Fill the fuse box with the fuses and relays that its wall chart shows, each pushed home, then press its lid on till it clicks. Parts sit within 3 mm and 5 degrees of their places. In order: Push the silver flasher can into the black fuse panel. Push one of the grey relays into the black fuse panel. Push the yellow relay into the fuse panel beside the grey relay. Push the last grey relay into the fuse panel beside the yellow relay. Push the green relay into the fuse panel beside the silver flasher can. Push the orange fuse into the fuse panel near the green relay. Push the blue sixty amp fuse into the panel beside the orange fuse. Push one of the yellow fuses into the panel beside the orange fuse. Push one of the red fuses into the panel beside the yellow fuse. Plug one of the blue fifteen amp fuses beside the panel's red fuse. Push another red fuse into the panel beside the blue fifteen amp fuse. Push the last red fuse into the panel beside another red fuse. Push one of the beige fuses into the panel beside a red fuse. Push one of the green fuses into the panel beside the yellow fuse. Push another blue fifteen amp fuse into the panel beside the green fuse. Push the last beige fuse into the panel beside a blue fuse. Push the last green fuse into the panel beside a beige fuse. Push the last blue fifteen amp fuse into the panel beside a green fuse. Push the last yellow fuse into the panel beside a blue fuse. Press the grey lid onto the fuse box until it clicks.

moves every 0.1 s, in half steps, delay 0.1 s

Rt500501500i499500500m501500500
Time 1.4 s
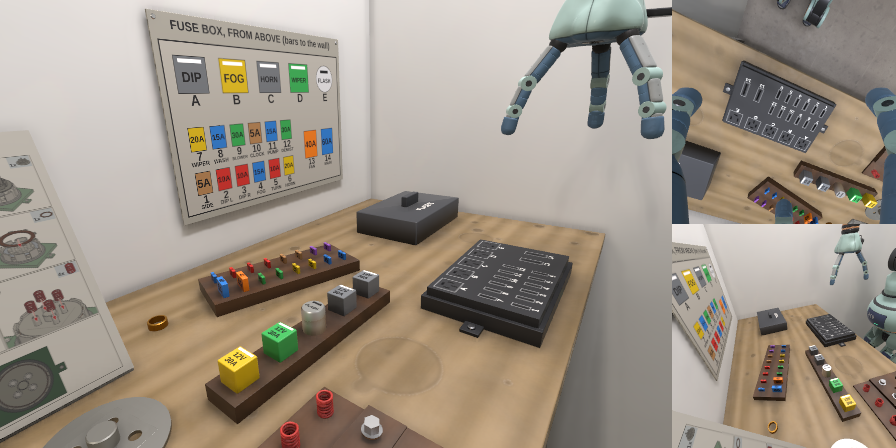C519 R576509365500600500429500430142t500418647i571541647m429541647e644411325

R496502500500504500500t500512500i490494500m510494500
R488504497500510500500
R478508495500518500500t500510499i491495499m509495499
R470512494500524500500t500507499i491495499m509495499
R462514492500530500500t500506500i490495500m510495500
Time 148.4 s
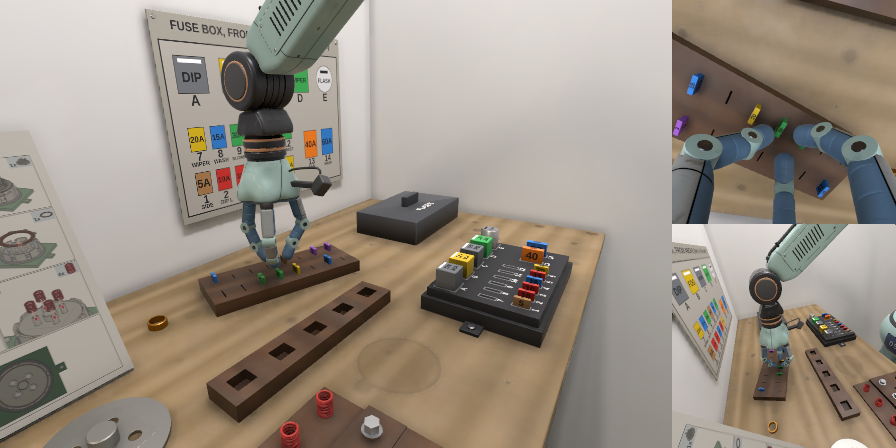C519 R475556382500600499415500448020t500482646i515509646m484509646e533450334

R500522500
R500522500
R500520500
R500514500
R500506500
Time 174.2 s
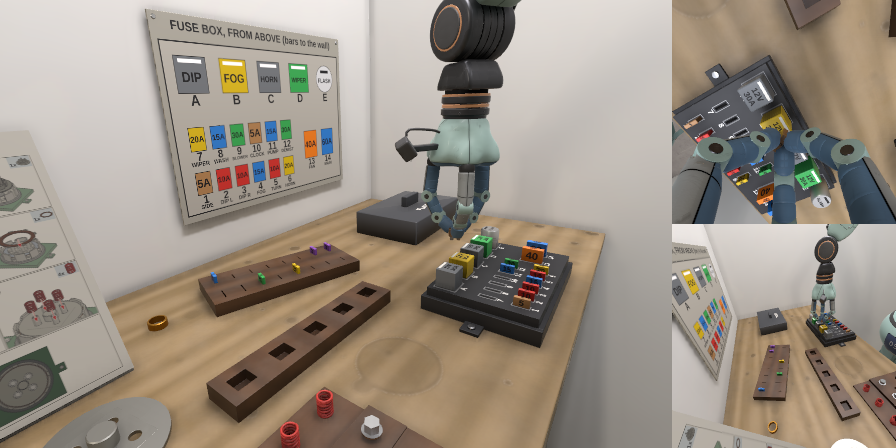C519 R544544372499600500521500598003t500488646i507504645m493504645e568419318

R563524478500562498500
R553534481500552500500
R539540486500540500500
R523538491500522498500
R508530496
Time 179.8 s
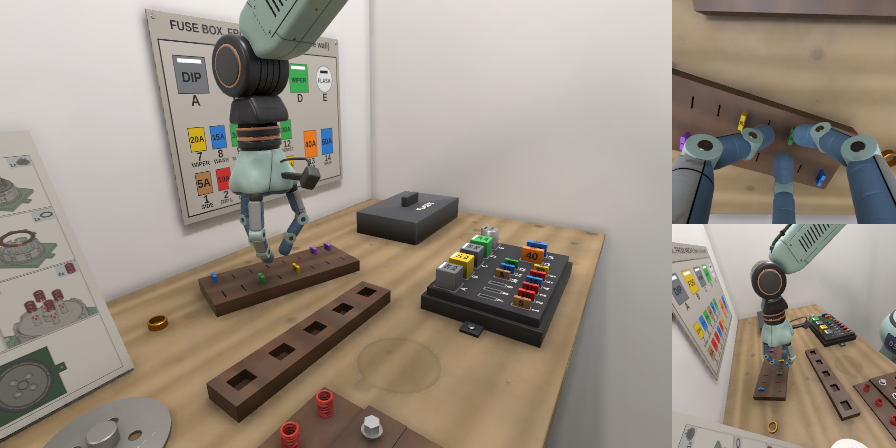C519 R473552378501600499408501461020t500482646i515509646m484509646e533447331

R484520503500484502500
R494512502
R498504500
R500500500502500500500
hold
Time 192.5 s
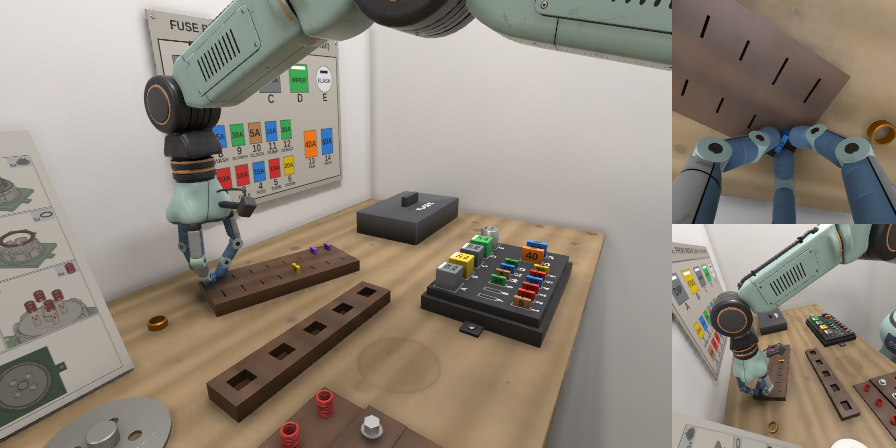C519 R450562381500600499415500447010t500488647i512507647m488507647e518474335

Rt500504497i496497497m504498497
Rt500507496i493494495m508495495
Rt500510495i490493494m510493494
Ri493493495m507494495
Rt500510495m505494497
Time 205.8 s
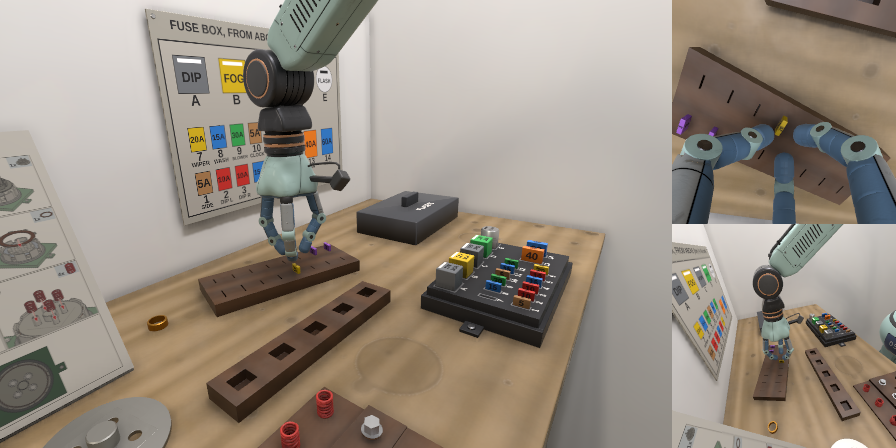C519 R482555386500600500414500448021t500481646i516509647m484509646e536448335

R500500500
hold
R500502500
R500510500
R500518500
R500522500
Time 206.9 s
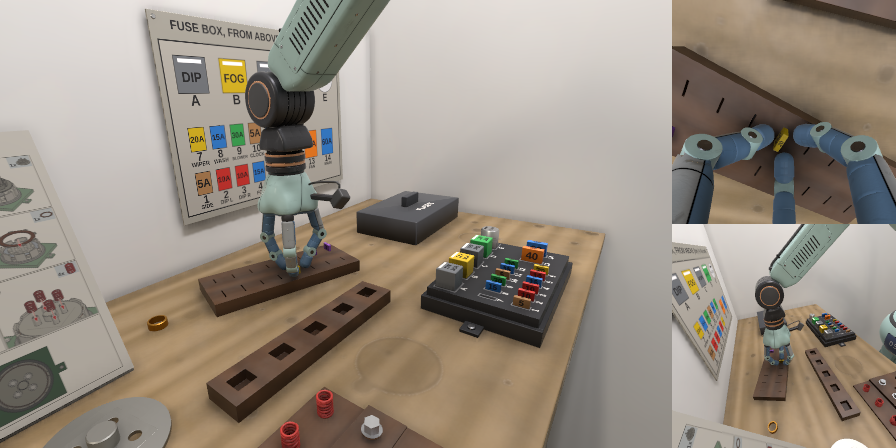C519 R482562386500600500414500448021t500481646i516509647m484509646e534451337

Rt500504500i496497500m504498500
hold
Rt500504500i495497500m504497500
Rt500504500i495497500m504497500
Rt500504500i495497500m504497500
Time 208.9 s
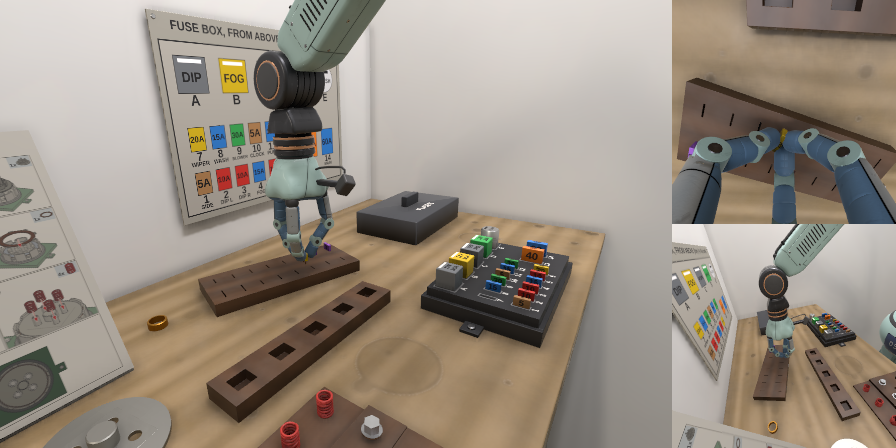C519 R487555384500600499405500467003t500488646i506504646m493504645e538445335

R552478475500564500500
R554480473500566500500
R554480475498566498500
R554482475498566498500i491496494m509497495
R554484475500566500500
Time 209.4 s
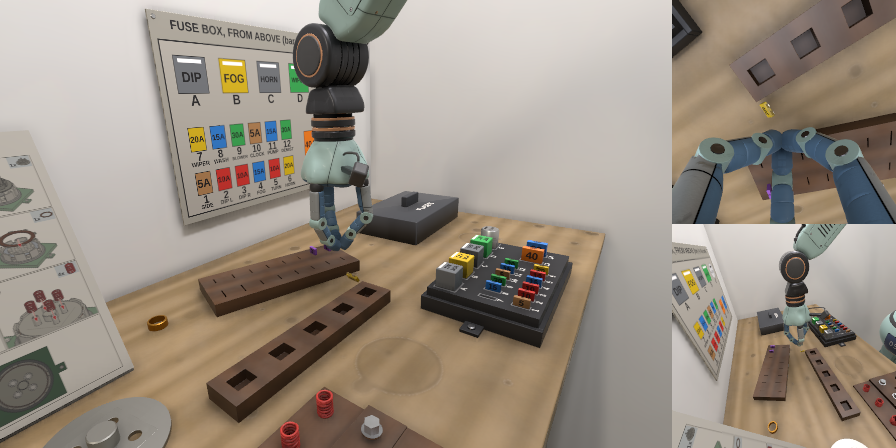C519 R502549376500600500406500533000t500491645i506502645m493502645e548432327

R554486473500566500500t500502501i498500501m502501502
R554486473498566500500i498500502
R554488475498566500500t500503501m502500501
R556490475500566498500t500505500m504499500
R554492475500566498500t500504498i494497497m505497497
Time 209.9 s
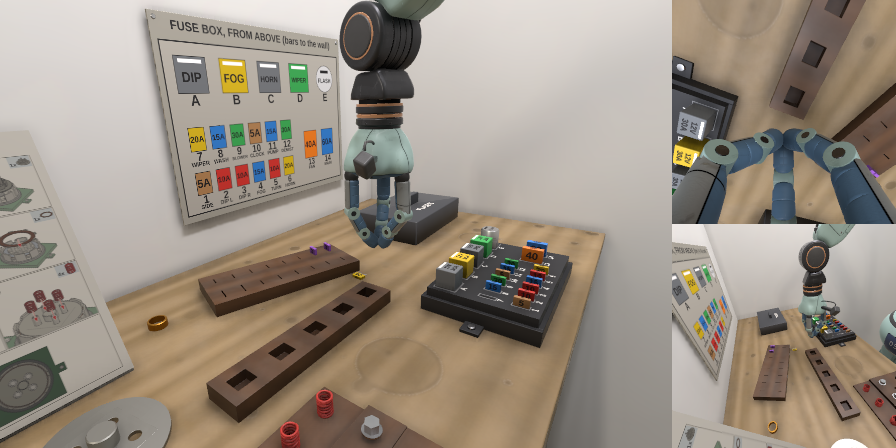C519 R517545369499600500443500582000t500491648i506503648m493504648e558423320

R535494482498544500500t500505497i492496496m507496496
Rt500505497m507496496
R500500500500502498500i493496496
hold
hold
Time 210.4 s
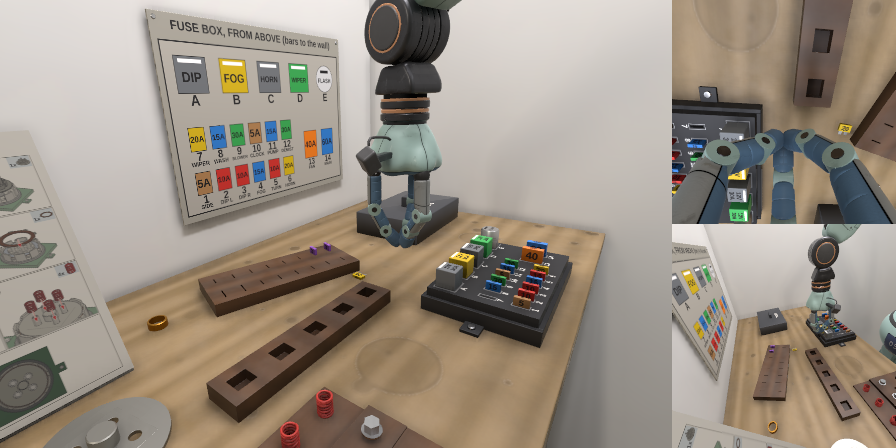C519 R522545367500600500460500592000t500492647i506503648m494503647e560421318

R500500500500502500500
R498502504500510500500
R496504508500518500500i494496496
R493506514500530500500
R491508518500542500500m506497497
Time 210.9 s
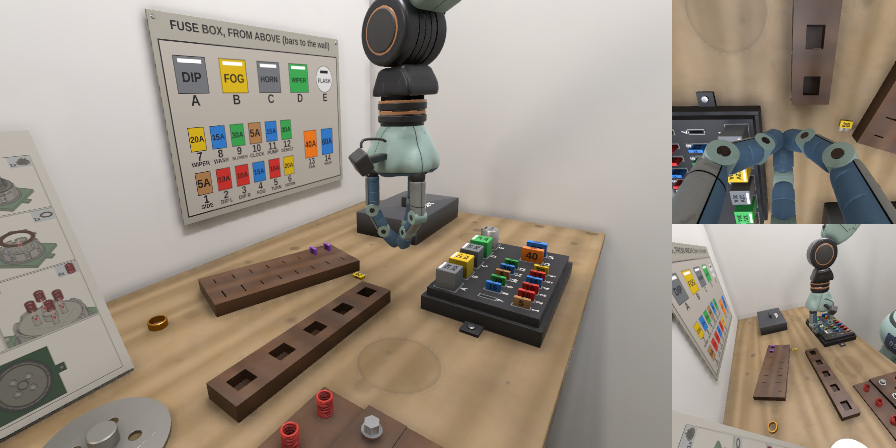C519 R521545368500600500470500595000t500492647i506503648m494503647e560422319

R489512521500552500500
R487514523500560500500t500505498
R485516525500564500500
R484516527500566500500
R486516527500566500500i494497497
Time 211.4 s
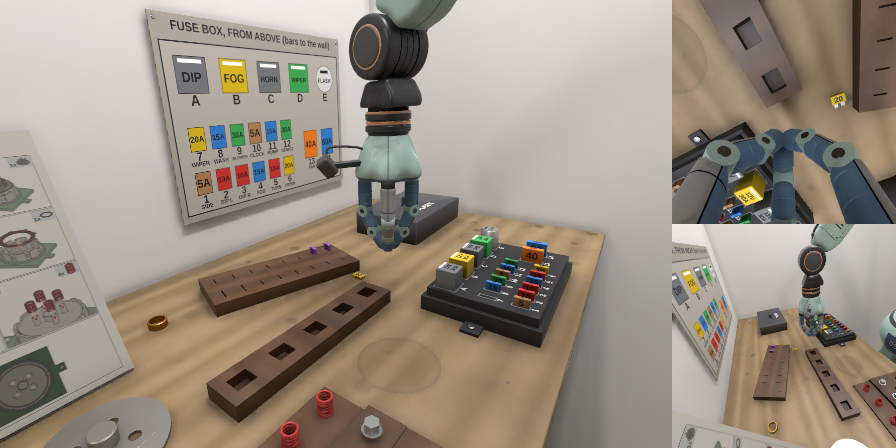C519 R517549374501600499522501598000t500492647i506503648m494503647e556426324

R487516525502566500500
R485518525502566500500m505497497
R485520525502566502500
R487520525500566502500i495496497
R487520525500566500500
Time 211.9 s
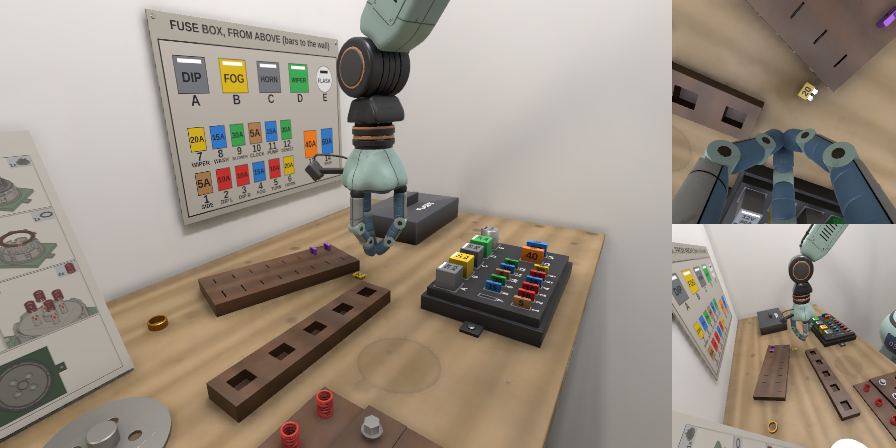C519 R513554382500600499579500561000t500492647i506503648m493503647e551433331

R485522525500564500500
R485526525502562500500
R489526521502554500500t500504498
R491524518500544500500
R495524512500528500500
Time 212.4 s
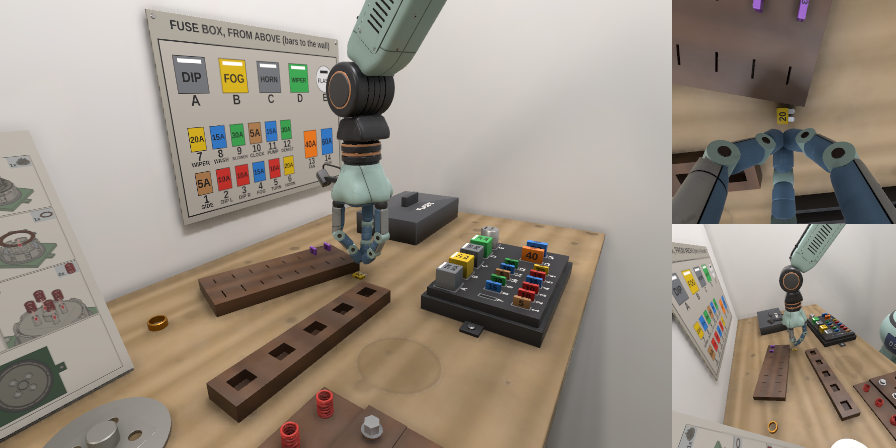C519 R510560388501600499599500516000t500492647i506503648m494503647e548438336

R498524506502514500500i495497496
R498514502502506502500
hold
R500500500500500500500
hold
hold
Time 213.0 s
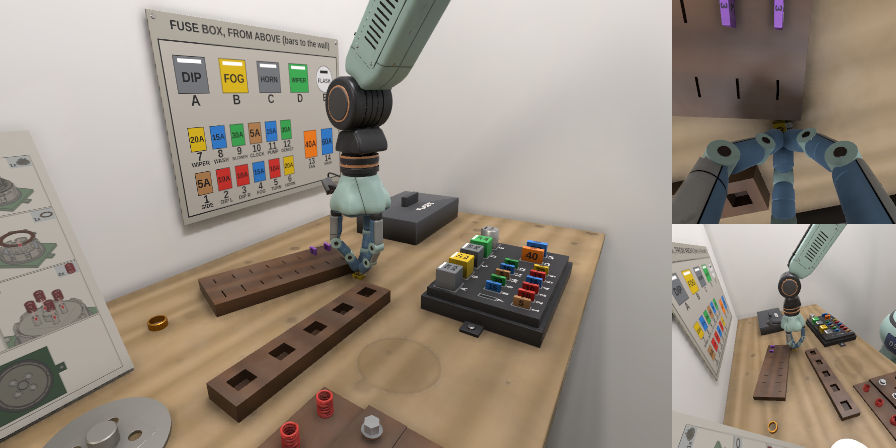C519 R509564389500600500600500506000t500492647i507503647m494503647e546441338

R500504500
R500506500
R500508500
R500508500
R500508500
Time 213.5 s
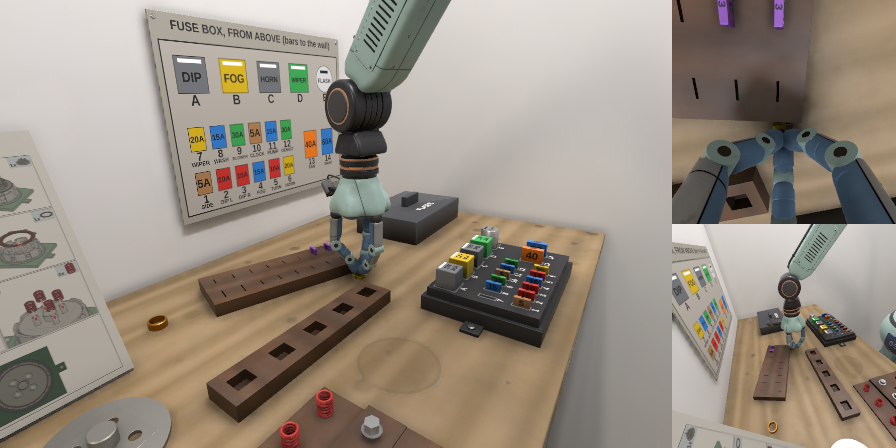C519 R509565389500600500600500506000t500492647i507503647m494503647e546442339

R502506498m504497497
R504504492t500504498
R509504484t500508496i490494494m509494494
R511504481t500511493i485491490m515491490
R511504481t500510495i486491492m513492492
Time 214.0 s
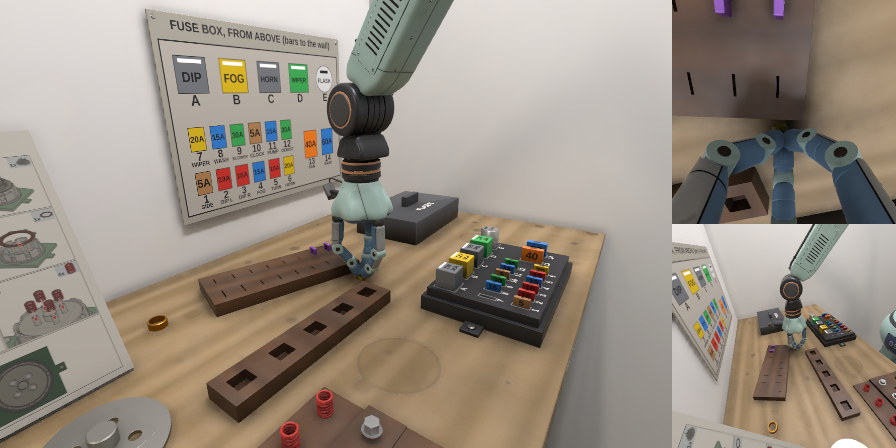C519 R510566387500600500600500506000t500493647i506503647m494503646e546441338

R511502481t500506497i490494495m508495496
R511500481
R507494486m509495495
R502486494t500508496i489494493m511494494
R500486500t500509496i487493493m513494494
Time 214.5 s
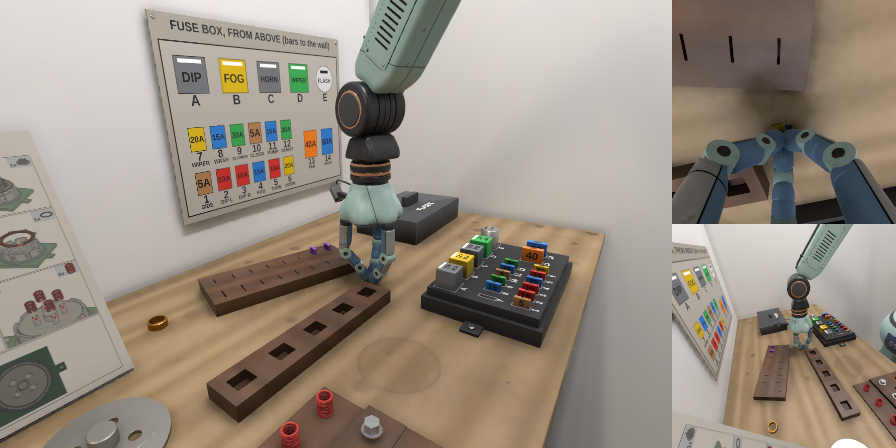C519 R513565383500600500600500506000t500492647i506503647m494503647e548438336

Rt500510495i486493492m513493492
Rt500511494i485492491m514492491
Rt500512494i484491490m515492490
Ri484491489m516492489
hold
Rt500506497i492496495m508496496
Rt500504498i494497497m505497497
hold
Ri494496496
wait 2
R500498502500492500500t500502498i496498497m503498497
R500496502500480500500t500494499i504502499m496502499
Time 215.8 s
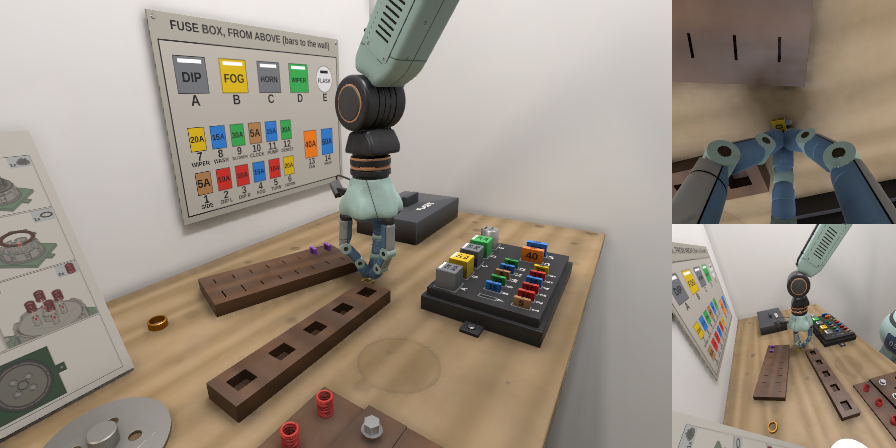C519 R513564383500600500600500507000t500492647i506503647m494503647e548437335

R500492502500466500500t500486499i513507499m487507499
R500488502500456500500t500485500i515509500m485509500
R498486502500448500500
R498488502500442500500
R498490502500446500500m498502500
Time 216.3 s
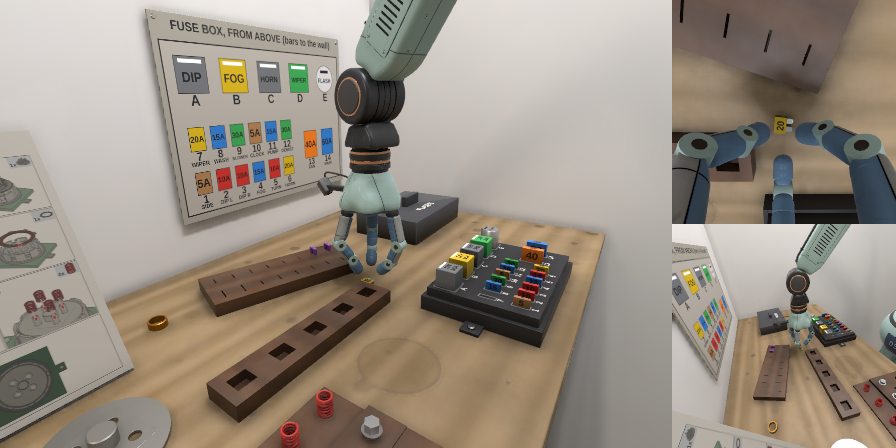C519 R513561383500600500592500539029t500477647i519510647m480510646e549436335

R500494502500456500500
R500500502500470500500i499500500m501500500
R500506502500482500500t500501500
R500506502500492500500
hold
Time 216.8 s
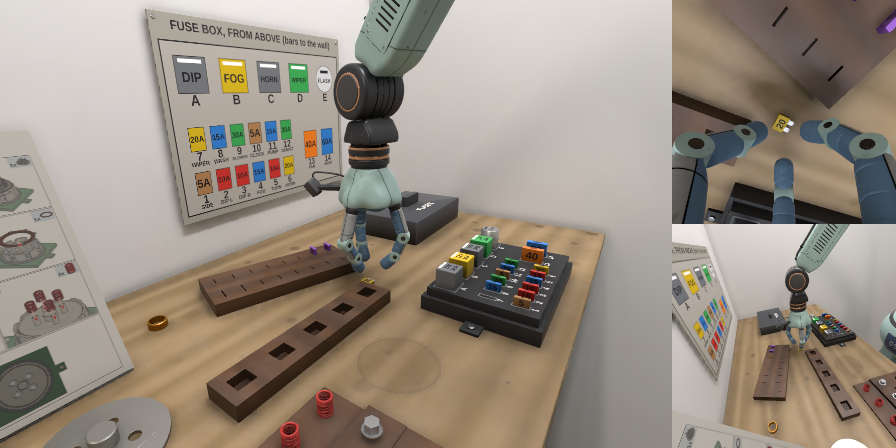C519 R512560384500600500573500569033t500476647i521512647m479512646e549436335

hold
R500508498
R498518500
R498522500
R500520500500498500500
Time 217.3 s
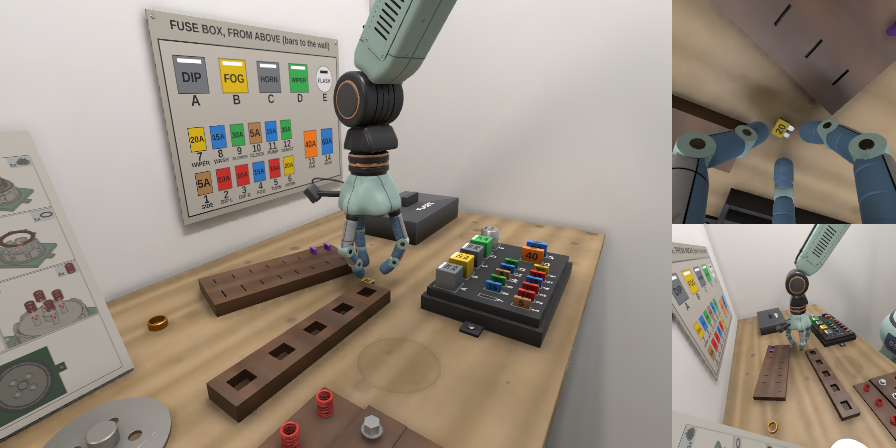C519 R512564384500600500572500569032t500476647i521512647m479512646e548438336

R500516500
R500514500500500500500
R500512500
R500508500
hold
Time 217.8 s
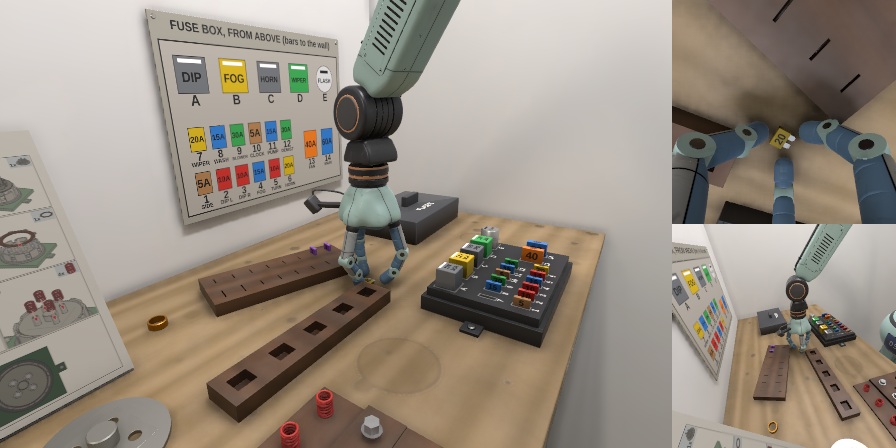C519 R512567384500600500572500570031t500476647i520512647m479512646e546440337

hold
Rt500505500i496497500m504498500
hold
Rt500505500i496497500m504498500
Rt500505500i495497500m504498500
Rt500505500m504498500
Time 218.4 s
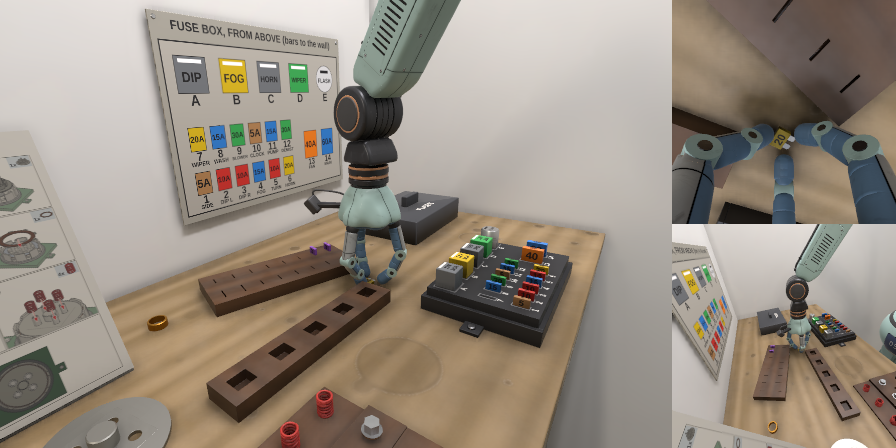C519 R512567384500600500572500570022t500482647i516509647m483510646e546440337

Rt500505500i495498500m504498500
Rt500505500i495498500m504497500
Rt500501500i497499500m502499500
Rt500503498i496497497m504498497
Rt500505497i493496496m507496496
hold
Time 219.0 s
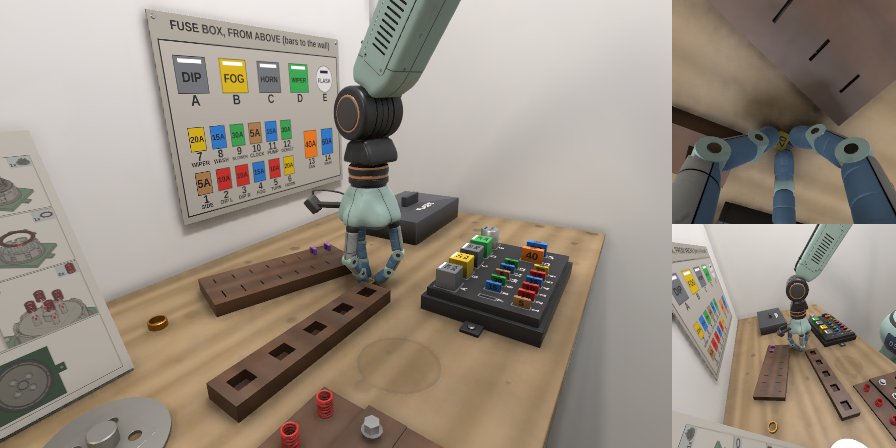C519 R512567384500600500572500570012t500487647i512507647m487508646e546440337

Ri495496497m505497498
Rt500504498i495496497m504497498
R500500500t500503499i494496497m504497498
R500494500
R500486500
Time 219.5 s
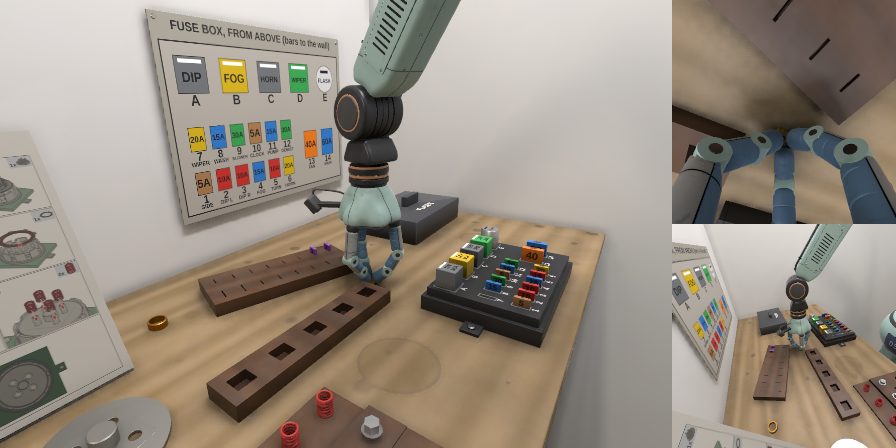C519 R512567384500600500572500570006t500490645i510506646m490506645e547440337

R500484500m505498498
R500490500i495497497
hold
hold
hold
R500488500
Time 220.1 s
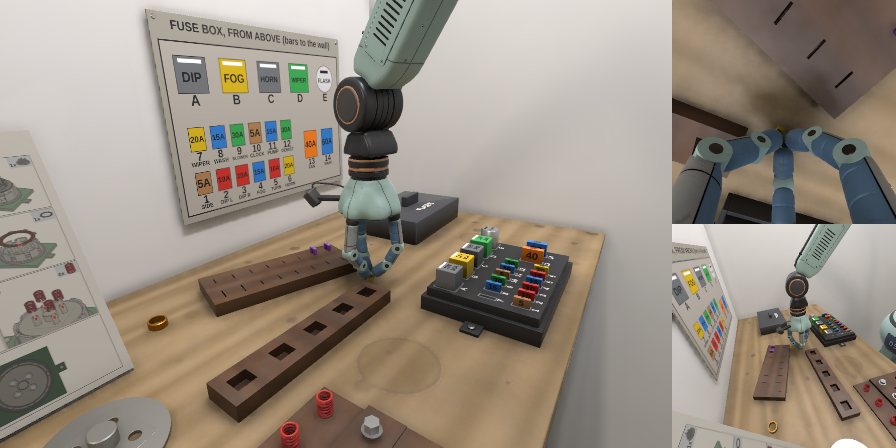C519 R512564384500600500572500570006t500489645i509505645m490505645e547438336

R500474500
R500460500
R500450500
R500438500
R500432500500498500500
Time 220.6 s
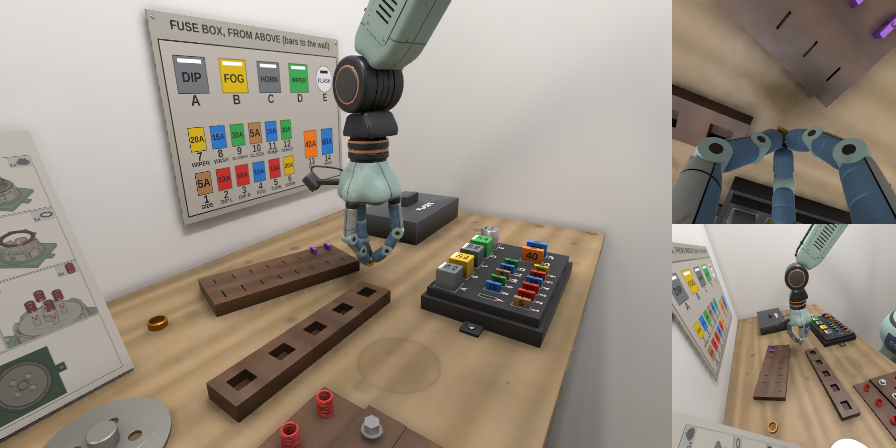C519 R512556384500600500572500570006t500489645i509505645m490505645e550434333

R500438500
R500448502
R500464502
R500478500
hold
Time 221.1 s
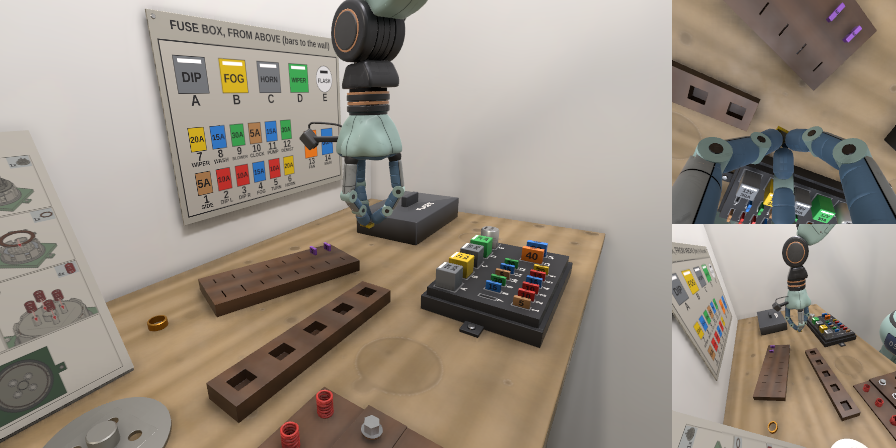C519 R512541384500600500571500570006t500489645i509505645m490505645e555428327

hold
R500500500
hold
hold
B499496500
B496489500
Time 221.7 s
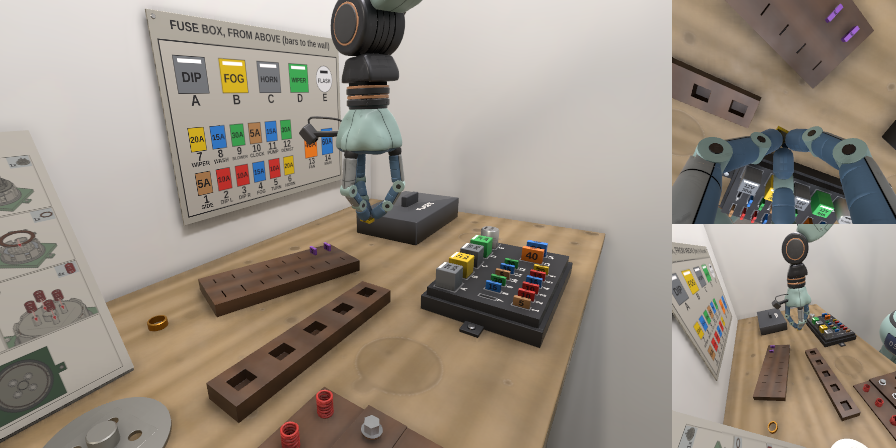C519 R512540384500600500571500570006t500489645i509505645m490505645e555428327

B493481500
B491474500
R502500502 B490470500
B489468500
B489468500
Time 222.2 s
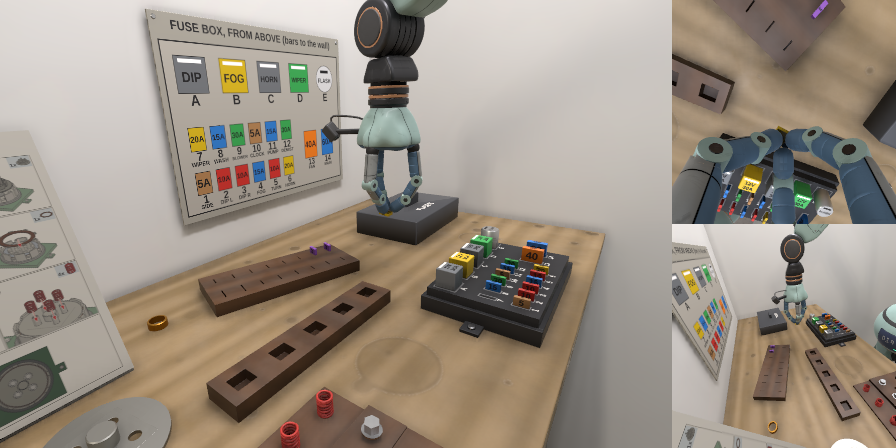C519 R522540393500600500571500570006t500489645i509505645m490505645e563428335

B490471501
B492475501
B494481500
B496489500
hold
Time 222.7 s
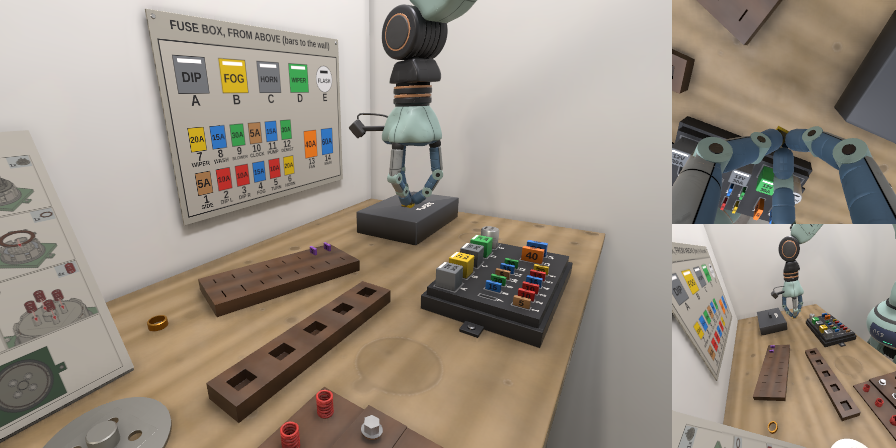C519 R532540403500600500571500570006t500489645i509505645m490505645e574428345

hold
hold
hold
hold
hold
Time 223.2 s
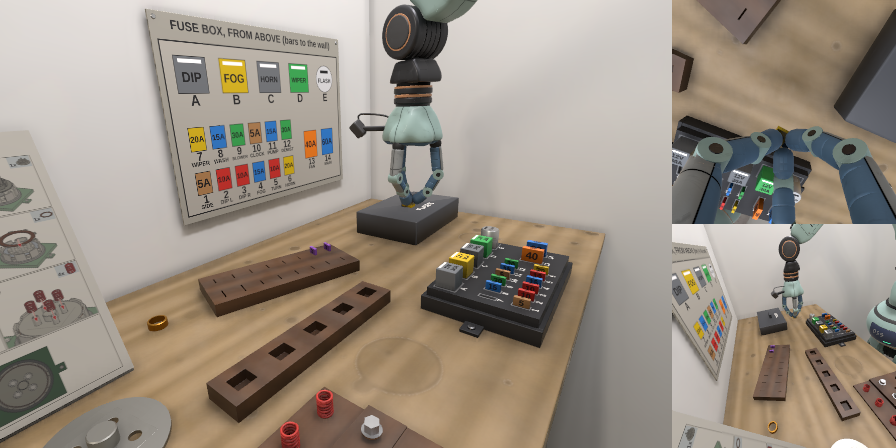C519 R532540403500600500571500571006t500489645i509505645m490505645e575428346

hold
R502488506500496500500
R503478514500488500500
R508480535500472500500
R511490553500456500500
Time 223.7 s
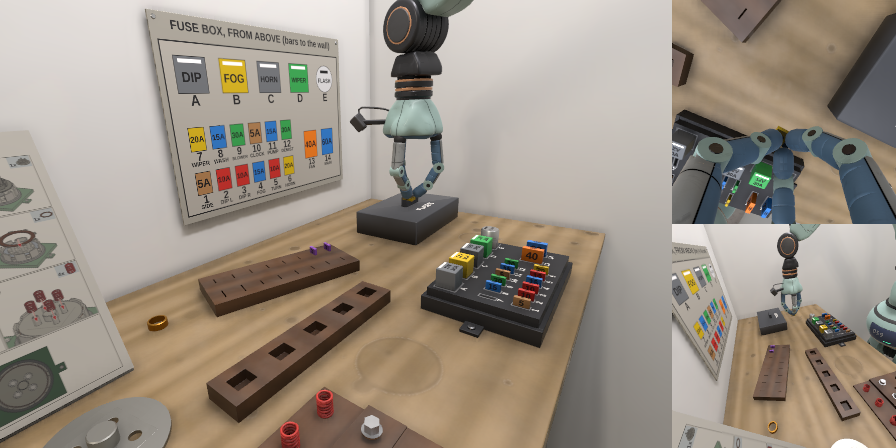C519 R533537405500600500566500575006t500489645i509505645m490505645e576428346

R514500569500444500500
R516510575500438500500
R518520577500436498500
R518526575500438498500
R514530565500446500500
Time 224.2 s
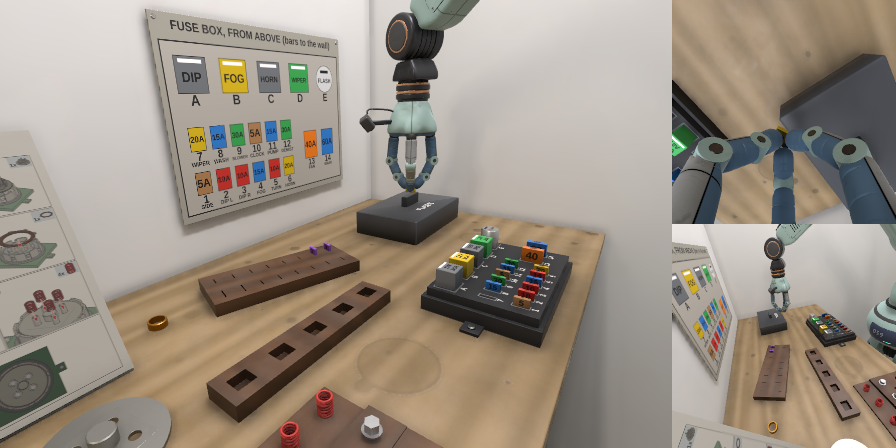C519 R537540426500600499512501599006t500489645i509505645m490505645e575437359

R513534553502458500500
R508532531502474500500
R503526512502488500500
R500514502
hold
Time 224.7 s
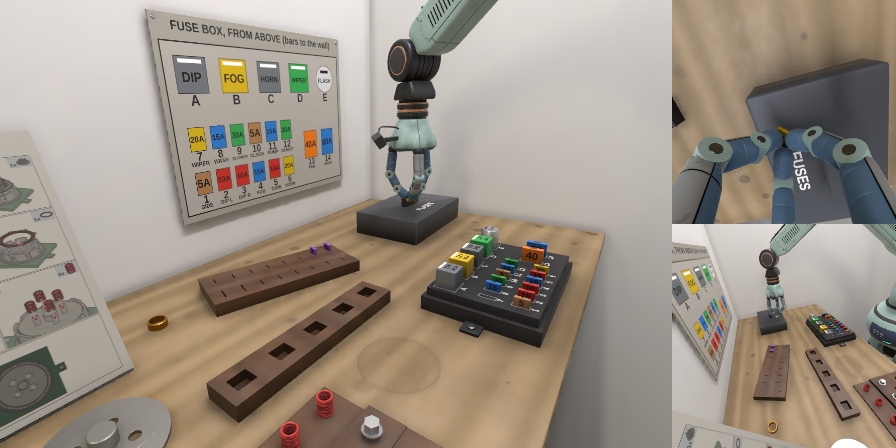C519 R539547434500600500490501600006t500489645i509505645m490505645e574443366

R500500500
hold
R500502498
R499506486500498500500
R500510474
R502518462
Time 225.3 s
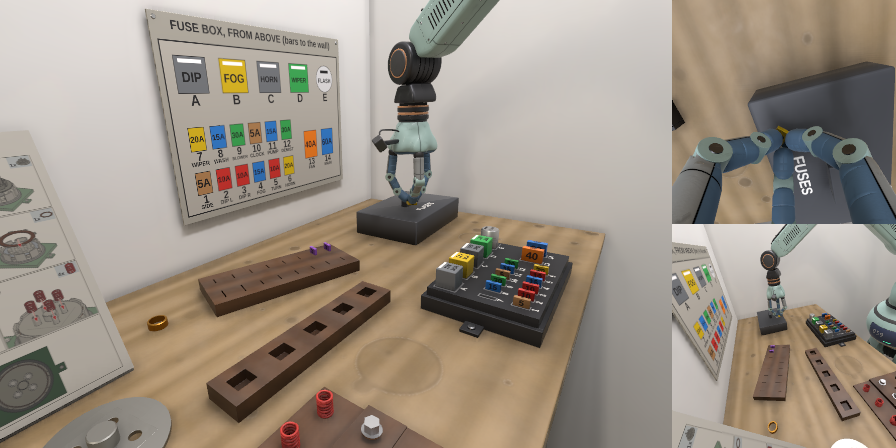C519 R539548432500600500490500599006t500489645i509505645m490505645e574443365

R503526456500498502500
R502524468
R501520482498500500500
R500514494
hold
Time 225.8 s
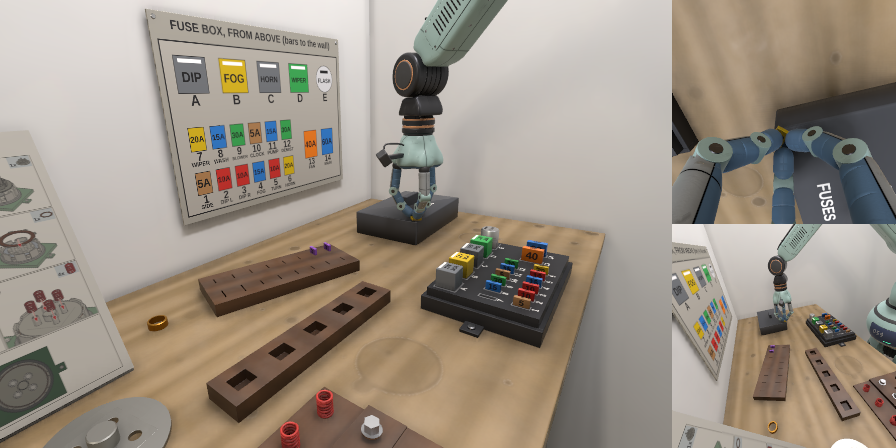C519 R539554424500600499489500599006t500489645i509505645m490505645e573440362

R500500500
hold
hold
Rt500500499i499499498m501500499
Rt500493500i506503500m495503500
Rt500488501i510506501m491506501
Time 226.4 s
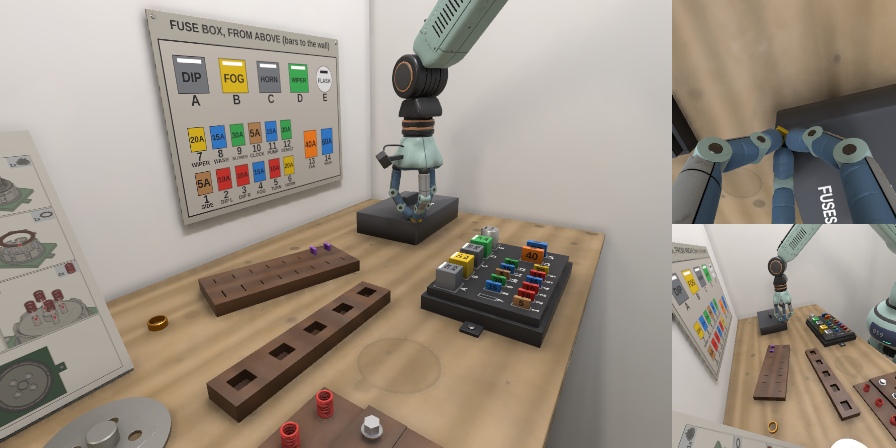C519 R539554424500600499489501599006t500489645i509505645m490505645e573441362

Ri510506502m491506502
hold
Ri503502501
hold
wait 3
R500496500
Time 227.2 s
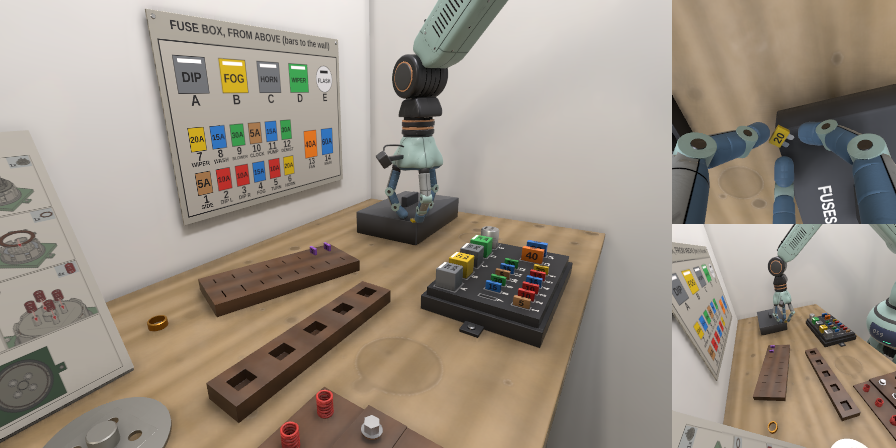C519 R539554424500600499489501599029t500477646i519511647m481511646e573441362

R500492500
R500488500
R500486500
R500482500
R500482500
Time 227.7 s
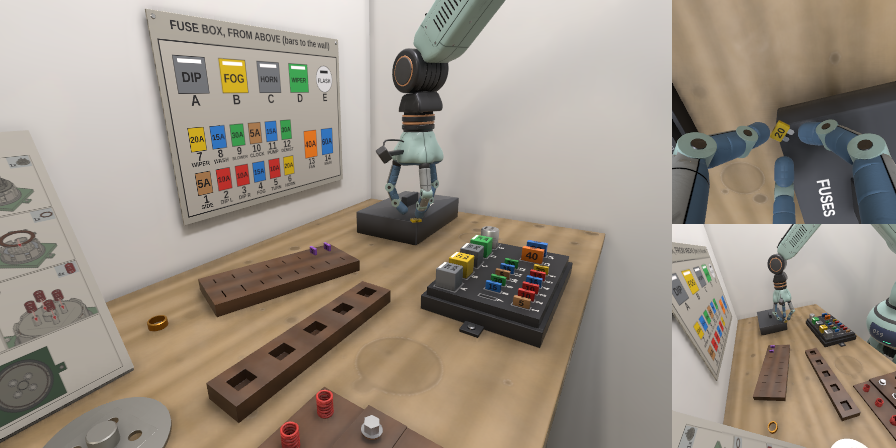C519 R539551424500600499489501599029t500477646i519512647m481511646e574439361

R500490500
hold
hold
R500500494506486500500t500504500i497498500m503498500
R501500488510472501500t500503499i496497498m504498498
